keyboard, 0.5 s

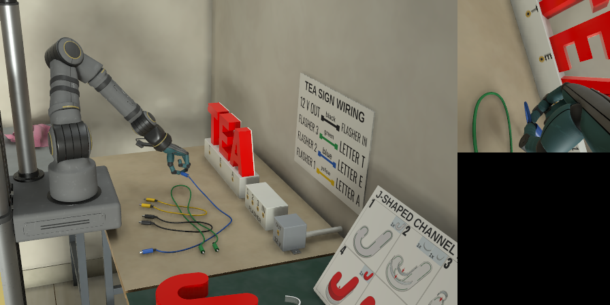R -137 774 1726, 20 94 -28, 81 0 58, 0, tips 14 30 91, 16 45 92, 5 38 53. Base. Camera 839, 1 37 93, 100 -2 0

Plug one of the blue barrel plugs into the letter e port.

> d11 r2 w56 q33
